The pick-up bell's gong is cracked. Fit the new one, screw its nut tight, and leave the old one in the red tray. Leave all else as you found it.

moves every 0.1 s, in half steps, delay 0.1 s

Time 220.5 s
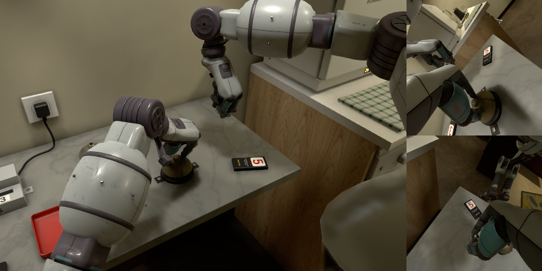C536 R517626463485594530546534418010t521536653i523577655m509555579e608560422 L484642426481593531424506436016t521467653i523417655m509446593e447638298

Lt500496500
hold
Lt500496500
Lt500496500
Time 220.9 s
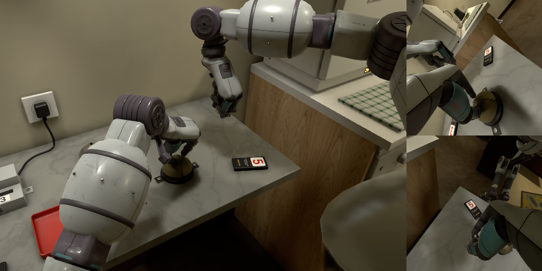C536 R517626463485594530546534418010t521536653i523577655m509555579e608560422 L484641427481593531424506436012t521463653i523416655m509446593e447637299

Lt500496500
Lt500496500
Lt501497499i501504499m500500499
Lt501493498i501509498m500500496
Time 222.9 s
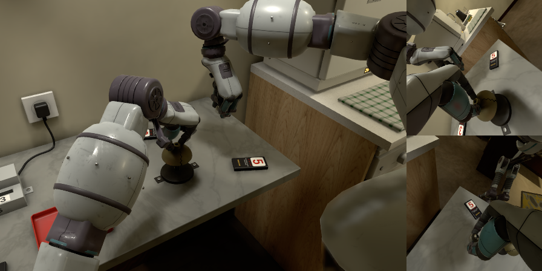C536 R517626463485594530546534418010t521536653i523577655m509555579e608560422 L484628426481593531424506436004t522457652i524423654m509444579e446631301

L452444461500488500500
L428474444500486500500
L414496433499484498500
L413504432499484498500t501491498i501508498m500500499
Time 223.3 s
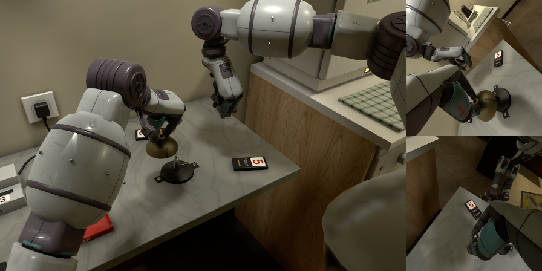C536 R517626463485594530546534418010t521536653i523577655m509555579e608560422 L473618417479593530429506430004t522457652i524423654m509444579e440627297

L415508430500484500500
L416508432500484500500
L416508432497484499500e460510424
L415506430497484499500
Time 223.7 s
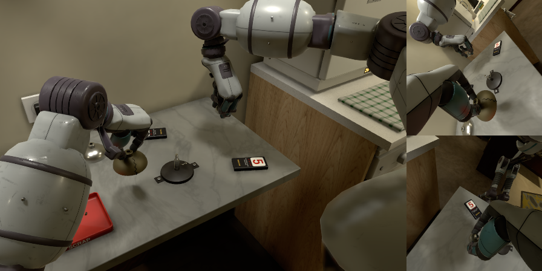C536 R517626463485594530546534418010t521536653i523577655m509555579e608560422 L455620403476593527438507422004t522457653i524422654m509444579e431631281

L415508430497484499500
L416510432499486498500
L418518436499486498500
L426532442500486500500
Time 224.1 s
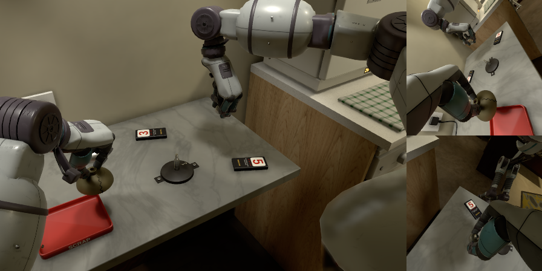C536 R517626463485594530546534418010t521536653i523577655m509555579e608560422 L437622388474594524447507416004t522457653i524422654m509444579e424633266

L444548455498490501500t500490497i501509497
L463558471498494501500
L482556485
L492546495
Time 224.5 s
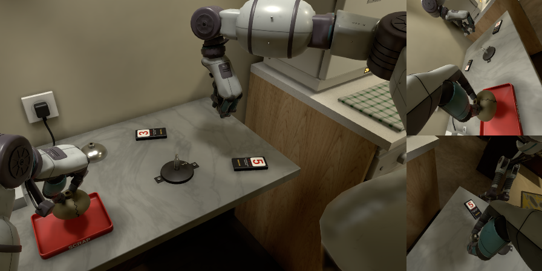C536 R517626463485594530546534418010t521536653i523577655m509555579e608560422 L426632379473594522452506412003t521457653i524423654m509444579e422639253

L499524498
L500508500
hold
hold
L500520496t502490498i501509498
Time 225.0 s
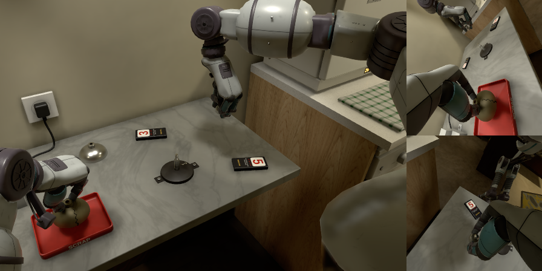C536 R517626463485594530546534418010t521536653i523577655m509555579e608560422 L426636379472594521453506412003t520457653i524423654m509444579e423642250

L498538489
L496544490
L498534497
L500520500
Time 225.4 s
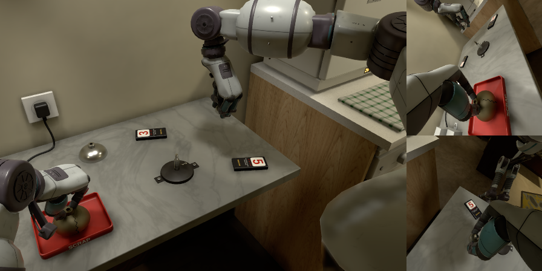C536 R517626463485594530546534418010t521536653i523577655m509555579e608560422 L426642378472594521453506412003t521457653i524422654m509444578e424645247

hold
hold
hold
L500502500500498500500t503493498i501507498
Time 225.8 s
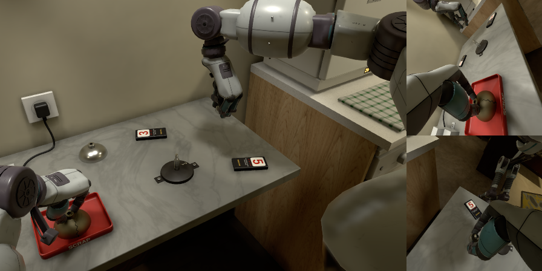C536 R517626463485594530546534418010t521536653i523577655m509555579e608560422 L426645378472594521452506412003t520457653i523422654m509444578e424646247

Lt501498499i500502499
Lt500501500i500499500
hold
L500500500502502499500t500501500i500499500
L500494500t500501500i500499500
